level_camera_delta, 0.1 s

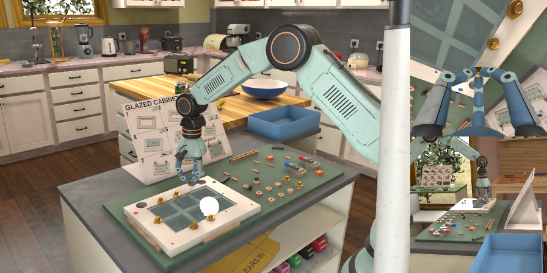R -42 514 970, -2 100 -1, -62 0 78, 7, tips 0 -12 146, 10 6 146, -10 6 146. Base. Camera 586, 0 35 94, 100 0 0

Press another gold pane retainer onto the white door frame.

R500501500500500499493t500508496i490494495m509494495
